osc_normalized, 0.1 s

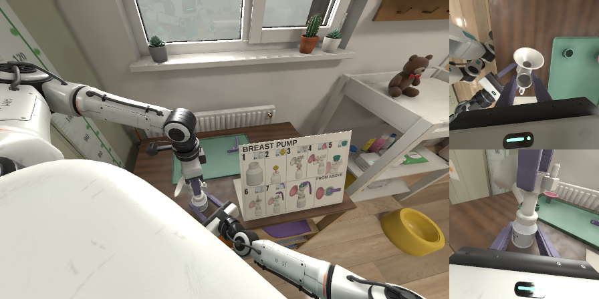R 304 316 32, 14 92 -35, 99 -15 0, 59. L 302 308 150, 0 0 -100, 55 84 0, 41. Base. Head 38 46. Camera 133 49 631, 55 43 -72, 62 -79 0

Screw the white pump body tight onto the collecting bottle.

[0.000, 0.000, 0.000, 0.000, 0.000, 0.000, 0.24, 0.000, 0.000, 0.000, 0.000, 0.000, 0.000, 0.10, 0.000, 0.000, 0.000, 0.000, 0.000]
